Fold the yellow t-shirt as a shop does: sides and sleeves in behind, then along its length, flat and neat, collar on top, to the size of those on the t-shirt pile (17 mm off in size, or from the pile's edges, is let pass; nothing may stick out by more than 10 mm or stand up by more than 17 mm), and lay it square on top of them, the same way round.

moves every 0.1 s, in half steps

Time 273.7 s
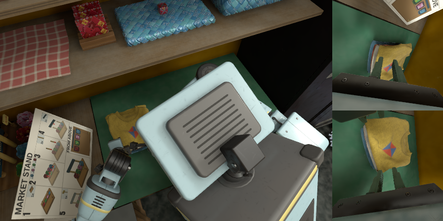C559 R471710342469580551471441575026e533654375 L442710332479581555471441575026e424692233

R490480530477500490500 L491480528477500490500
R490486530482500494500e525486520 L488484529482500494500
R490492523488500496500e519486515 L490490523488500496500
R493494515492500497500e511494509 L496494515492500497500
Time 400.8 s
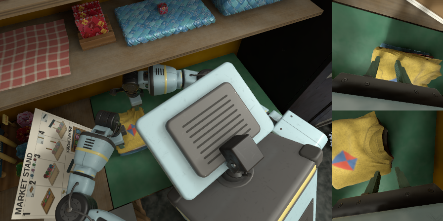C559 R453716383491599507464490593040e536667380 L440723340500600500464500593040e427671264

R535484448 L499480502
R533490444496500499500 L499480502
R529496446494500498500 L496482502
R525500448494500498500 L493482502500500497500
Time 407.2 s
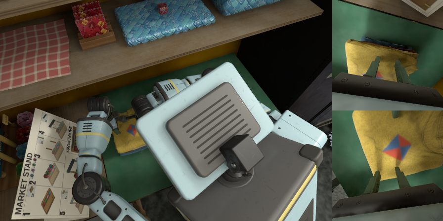C559 R466722351493600497465500593040e541672385 L433721358507600503464500593040e436671280

R486488495498500503500 L491492521502500497500
R476496492498500506500 L487498530504500495500
R469502488498500506500 L485500536504500495500
R464502487498500506500 L485502536504500495500
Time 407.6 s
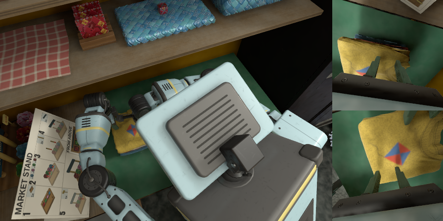C559 R462720349489599496465500594040e539672383 L431720364511599505464499593040e441671286

R471502488 L488502529
R483506492500500503500 L491506518501500498500
R492518497 L494518511
R496530499 L498530506
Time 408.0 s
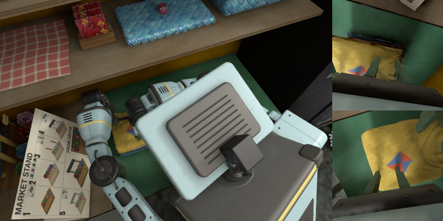C559 R458722347487599495465500594040e536673380 L429722369513599506464499593040e447671293

R497528500 L499528502
R500518500 L500516500
R500508500 L500508500
hold
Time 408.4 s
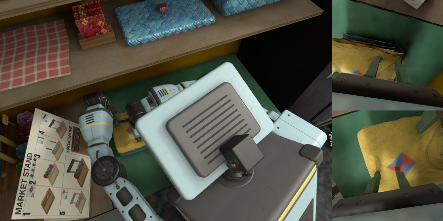C559 R457726347487599496465500594040e536675380 L429726369513599506464498593040e447673293

hold
hold
R500504500 L500504500
R500506500 L500506500
hold
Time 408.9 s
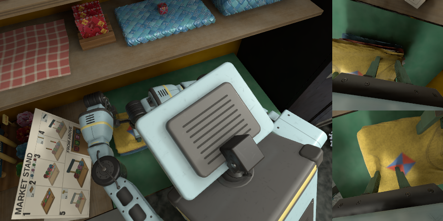C559 R457727347487599496465500594040e536675380 L429727369513599506464499593040e447673293

hold
hold
R500504500 L500504500
R500506500 L500506500
hold
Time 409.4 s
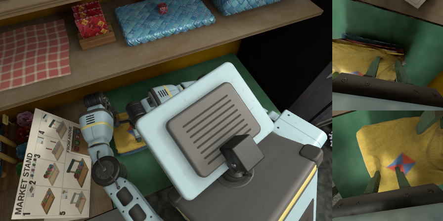C559 R457727347487599496465499594040e536676380 L429727369513599506464499593040e447674293

hold
R500504500
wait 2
R500506500 L499506502
R500508500 L499508502
L500508500
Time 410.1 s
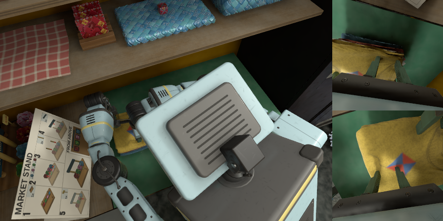C559 R457727347487599496465499594040e536676380 L429727369513599506464499593040e447674293

hold
hold
hold
R500502500 L499502502
R500496500 L499498502
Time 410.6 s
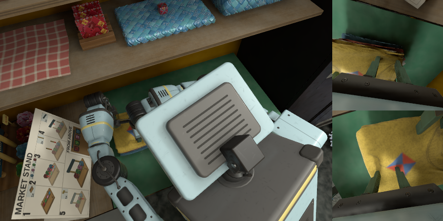C559 R457727347487599496465499594040e536676380 L429727369513599506464499593040e447674293

R498484499 L497488500502500501500
R498474499e500480500 L498478499
R497470498 L498472499
R497474498 L497470500503500500500
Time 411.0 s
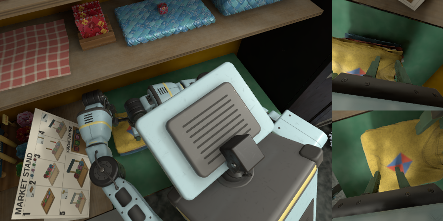C559 R457722347487599496465500594040e536673380 L428722369512599507464498593040e446671292

R488486496 L496474499
R478496493 L491476495503500502500
R469500488 L489480491
R464500487 L481480488503500500500
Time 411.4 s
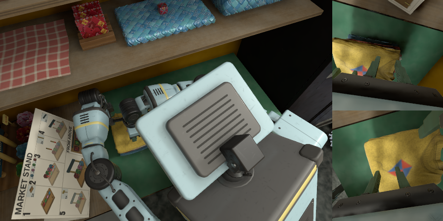C559 R451721345487599495465500594040e532672376 L426717368511599509464495593040e444669290

R470502490 L477482484504500501500
R479508494 L473484482
R488518496 L473488482503500502500
R494524498 L475492483
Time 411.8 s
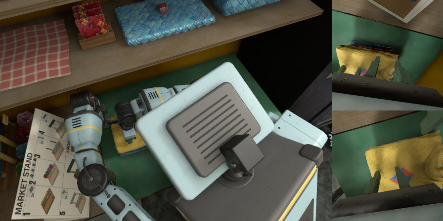C559 R447723344487599496465500594040e528672371 L421714364510599512464492593040e440667285

R497522500 L483496487503500500500
R500514500 L489498491
R500506500
R500502500 L498500499
hold
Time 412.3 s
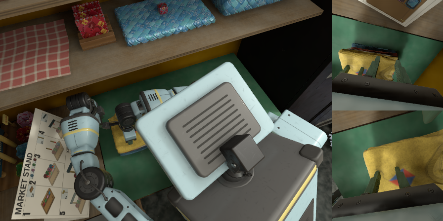C559 R447726344487599496465500594040e528674371 L418714362510599513464491593040e438667283

hold
R500504500
R500506500
hold
hold
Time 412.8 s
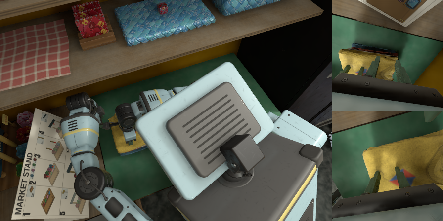C559 R447726344487599496465500594040e528675371 L418714362510599513464491593040e438667283

hold
R500502500
R500504500
R500504500
hold
R500502500
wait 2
R500504500
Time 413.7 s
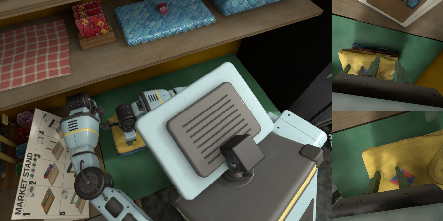C559 R447727344487599496465500594040e528675371 L418714362510599513464491593040e438667283

R500506500
hold
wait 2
R500506500
R500508500
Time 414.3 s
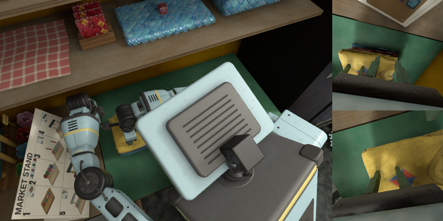C559 R447727344487599496465500594040e528675371 L418714362510599513464491593040e438667283

hold
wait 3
R500502500
R500496500
R500486500
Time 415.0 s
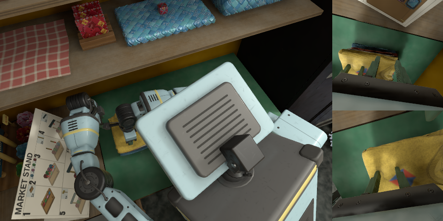C559 R447727344487599496465500594040e528675371 L418714362510599513464492593040e438667283

R499476502
R499470504e499476502
R498470509
R500480513
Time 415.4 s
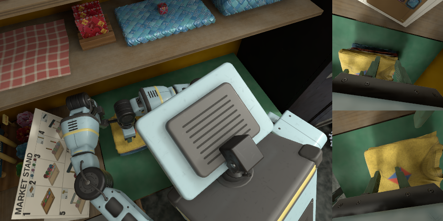C559 R447721345487599496465499594040e528671371 L418714362510599513464492593040e438668283

R499490514502498501500
R498498522
R498500529502500501500
R497500536
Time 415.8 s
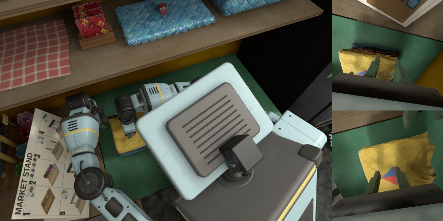C559 R447720351486599497464498593040e529671372 L418713362510599513464491593040e438668283

R497500540
R497500540502500501500
R498500539
R498500532503500500500
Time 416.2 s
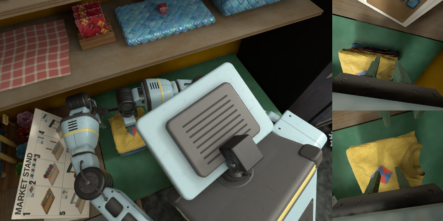C559 R446720359486599497464497593040e530671374 L418714362510599513464491593040e438668283

R498502526
R498508516
R498516509
R501524506
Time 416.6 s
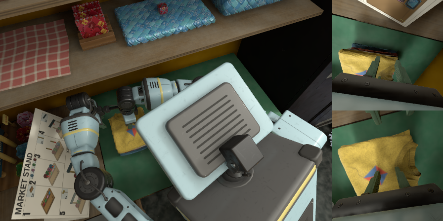C559 R446722362486599498464497593040e530672374 L418714362510599513464491593040e438668283

R500526503
R499520502
R500512500
R500506500
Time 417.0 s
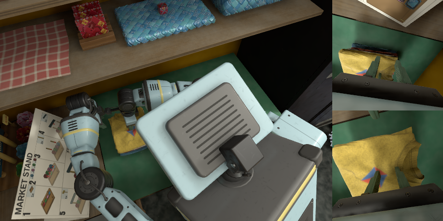C559 R446726363486599498464497593040e530674374 L418714362510599513464491593040e438668283

hold
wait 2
R500504500
hold
R500504500
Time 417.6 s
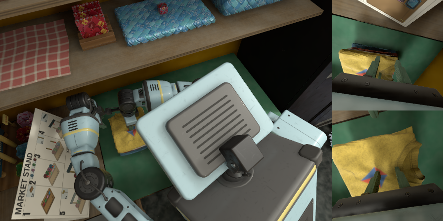C559 R446727363486599498464497593040e530674374 L418714362510599513464491593040e438668283

hold
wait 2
R500504500
R500506500
hold
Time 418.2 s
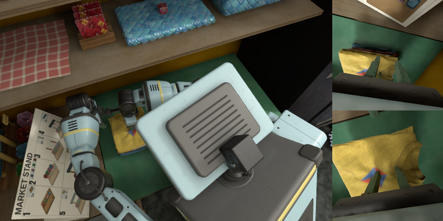C559 R446727363486599498464497593040e530675374 L418714362510599513464491593040e438668283

hold
hold
hold
hold
R500506500
R500508500
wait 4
R500500500500500500496
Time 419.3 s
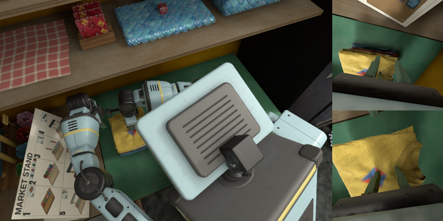C559 R446727363486599498464497593040e530675374 L418714362510599513464491593040e438668283

R500492500
R500478503502500501496
R502464504e504474505
R506462505500500500496
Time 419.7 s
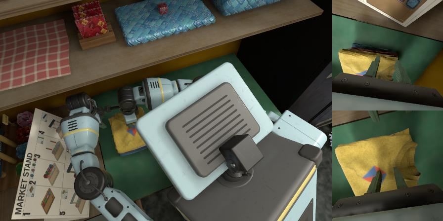C559 R446722363486599498464496593028e531672375 L418713362510599513464491593040e438668283

R509466507501500498500
R519470515504500498496 L500502500
R527474524504500498500
R534478531504500498496
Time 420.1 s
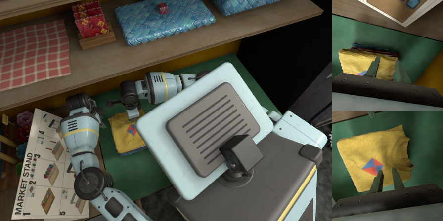C559 R451716367487599501464494593020e534668378 L418714362510599513464491593040e438668283

R536482533504500498500
R531484532
R524488528501500498500
R514492521
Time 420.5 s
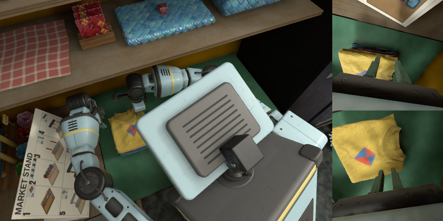C559 R457712374488599503464493593020e540667384 L418714362510599513464491593040e438668283

R509496515
R505498506
hold
hold
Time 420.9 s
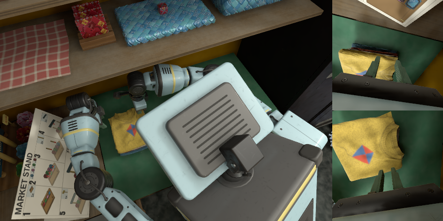C559 R458712375488599503464493593020e541667385 L418714362510599513464492593040e438668283

R496500495 L502498494500500500540
R494500488 L505496484499500502540
R492500478 L509494469499500502540
R486502469500500497500e479492481 L514492455499500502540
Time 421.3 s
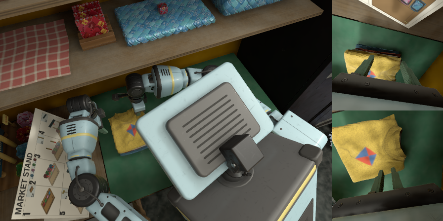C559 R456712372488599503464493593020e540667383 L420713358509599512464492593079e435668278

R483504464498502496500 L518492443499500502538
R481504463 L522490436
R483508464500500497500 L523490434500500500500
R484508465500500497500 L523492434499500502500e474492432
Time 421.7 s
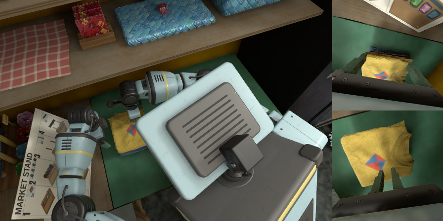C559 R452713364491600502464495593020e534666378 L425711344508599512464491593110e427668262

R486510469 L523494434499500502500
R488512473498500499500 L523494434499500502500
R488512476 L522494436
R489512479498500499500 L522494436499500502500
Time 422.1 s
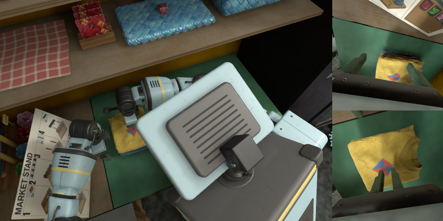C559 R450716358492600501464496593020e530667374 L429710329506599512464491593110e423667248

R491514483 L523496434
R491516485 L523496434499500502500
R493520487 L523496434
R495522491 L522496436497500500500
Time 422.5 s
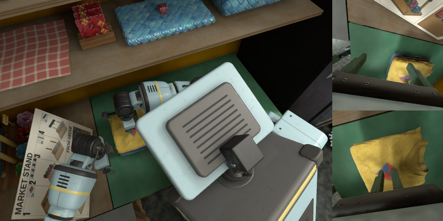C559 R448720354492600501464497593020e528669371 L434709315504599512464491593110e421667234

R496524495 L521498440
R498526496 L518500451499500502500
R500520497 L513500464
R498512499 L509500479
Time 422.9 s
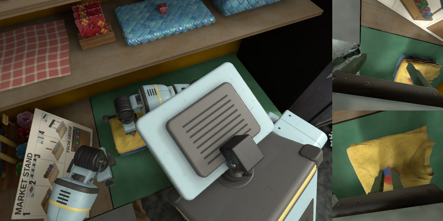C559 R448724354492600501465496593020e528672371 L438709305503599511464491593110e422667224

L505500491
hold
R500500500
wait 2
R500502500
R500504500
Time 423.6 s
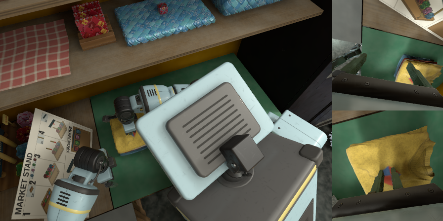C559 R447725354492600501464496593020e528673371 L438709304503599511464491593110e422667223

R500504500
hold
hold
R500504500
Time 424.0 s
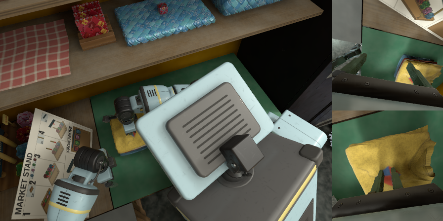C559 R447725354492600501464496593020e528673371 L438709304503599511464491593110e422667223

R500506500
hold
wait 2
R500502500
R500504500
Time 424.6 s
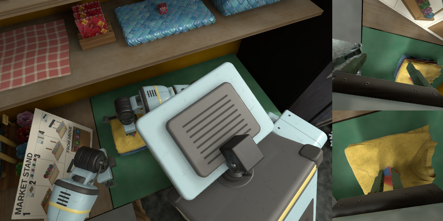C559 R447726354492600501464496593020e528673371 L438709304503599511464491593110e422667223

R500504500
hold
hold
R500488500
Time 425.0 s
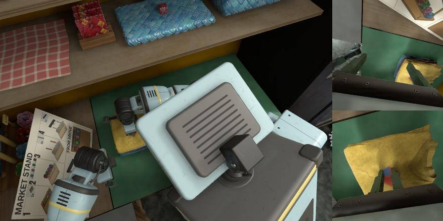C559 R447726354492600501464496593020e528674371 L438709304503599511464491593110e422667223

R500474500e496478499
R500460500
R503452500
R507452501
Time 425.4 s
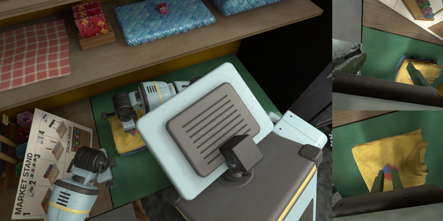C559 R448717354492600501464496593020e528669371 L438709304503599511464491593110e422668224

R516456502
R528458504
R539462505
R538472504
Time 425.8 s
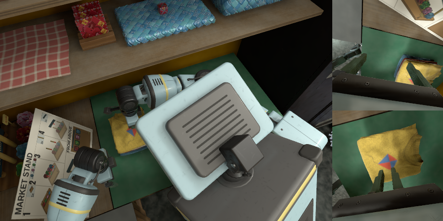C559 R454709355492600501464496593020e532665376 L438709304503599511464491593110e422668224

R530482503
R516492502
R504498501
hold
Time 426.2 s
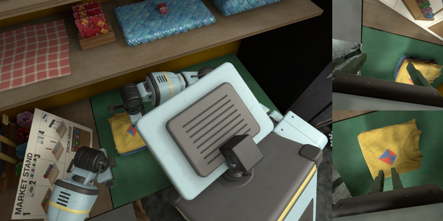C559 R457707355492600501464496593020e535664379 L438709304503599511464491593110e422668223

hold
R513500500501500498540
R528500499501500498540
R552500498501500498540e536494533
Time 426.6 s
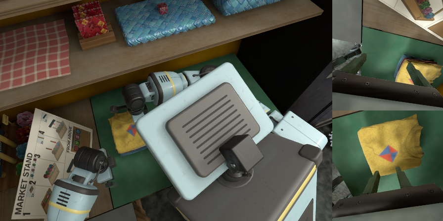C559 R462707355493600501464496593051e537664381 L438709304503599511464491593110e422668224

R575500497500500497540
R588500497500500497540
R589502496500500497537
R589500496501500496500
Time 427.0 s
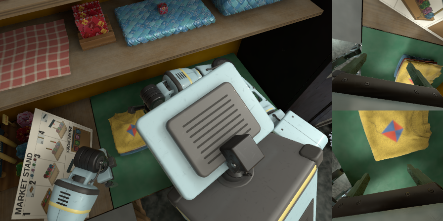C559 R480707354494600502464496593109e549664390 L438709304503599511464491593110e422667223

R590500494
R592500493e560498531
R593500491498500496500e558498527
R591500490499500494500e557498524 Le500496500
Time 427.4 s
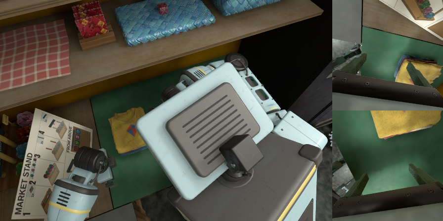C559 R501707352496600502464497593110e562664397 L438709304504599511464491593110e422668223

R590500491499500494500
R589500490496500495500
R583502491496500495500
R560500494498500496500
